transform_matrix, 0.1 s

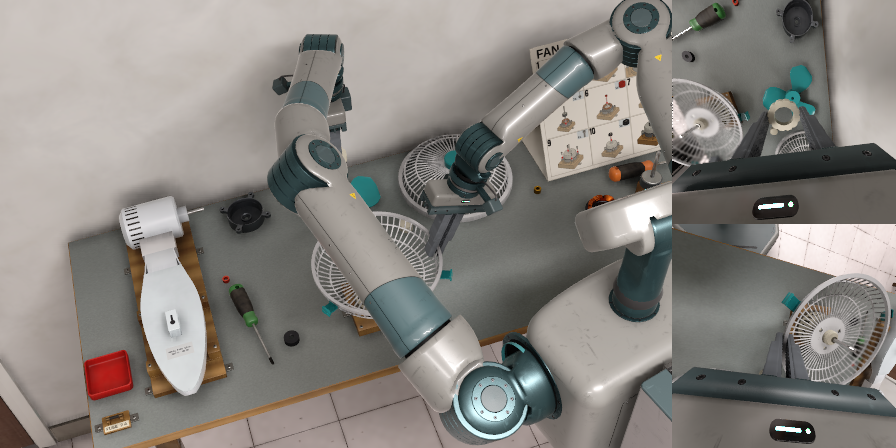R 495 47 127, 7 33 -94, 19 92 33, 7. L 756 122 210, 0 0 -100, 96 -29 0, 57. Base. Camera -420 647 1502, 60 -26 -76, -48 -87 -8
right matrix: -0.979 0.192 0.065 0.495 0.202 0.923 0.328 0.047 0.003 0.334 -0.943 0.127; gripper: 0.007
left matrix: 0.287 0.958 -0.001 0.756 0.958 -0.287 0.004 0.122 0.004 -0.002 -1.000 0.210; gripper: 0.057
base: 0.000 0.000 0.000

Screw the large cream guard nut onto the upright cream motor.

right matrix: -0.979 0.192 0.064 0.495 0.202 0.923 0.328 0.047 0.004 0.334 -0.943 0.128; gripper: 0.030
left gripper: 0.047
